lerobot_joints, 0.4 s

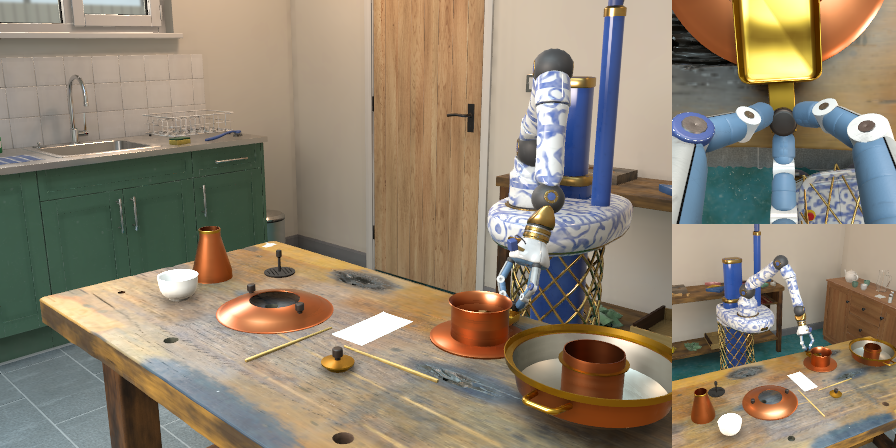R joints -31 42 -3 117 84 -14 69, 527 178 799, 45 -5 -89, -54 -81 -22, 16, tips 0 -17 145, 15 8 146, -13 7 145. Torso joints 526. Base. Camera 1921 824 1363, -74 -63 -24, -64 77 -2
{"j1.pos": -30.9, "j2.pos": 42.1, "j3.pos": -2.9, "j4.pos": 117.0, "j5.pos": 83.9, "j6.pos": -13.6, "j7.pos": 69.2, "grip.pos": 11, "thumb_x.pos": 0.0, "thumb_y.pos": -17.2, "thumb_z.pos": 145.5, "index_x.pos": 14.7, "index_y.pos": 7.6, "index_z.pos": 146.0, "middle_x.pos": -12.8, "middle_y.pos": 7.1, "middle_z.pos": 145.2, "t1.pos": 526.2, "forward.pos": 0.0, "left.pos": 0.0, "turn_left.pos": 0.0}

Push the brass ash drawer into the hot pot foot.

{"j1.pos": -27.1, "j2.pos": 45.2, "j3.pos": 0.2, "j4.pos": 109.1, "j5.pos": 101.4, "j6.pos": -16.1, "j7.pos": 51.6, "grip.pos": 1, "thumb_x.pos": 1.0, "thumb_y.pos": -6.3, "thumb_z.pos": 140.0, "index_x.pos": 3.2, "index_y.pos": -1.7, "index_z.pos": 139.0, "middle_x.pos": -6.8, "middle_y.pos": 1.1, "middle_z.pos": 142.2, "t1.pos": 526.2, "forward.pos": 0.0, "left.pos": 0.0, "turn_left.pos": 0.0}
